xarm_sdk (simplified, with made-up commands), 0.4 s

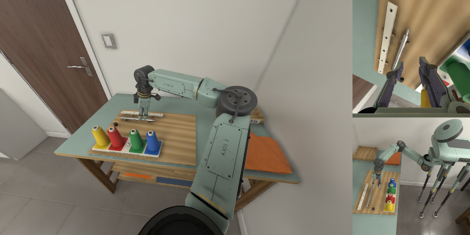R 747 244 896, 13 27 -95, -90 -36 -22, 38. Base. Camera 241 7 1310, 76 7 -64, 9 -100 0
arm.set_servo_cartesian([747.2, 244.0, 895.8, -166.7, 11.5, -65.5])
arm.set_gripper_position(270)
base.move(0.0, 0.0, 0.0)

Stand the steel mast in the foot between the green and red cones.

arm.set_servo_cartesian([768.1, 256.5, 883.3, -175.1, 16.6, -82.7])
base.move(-0.2, 0.0, 0.0)
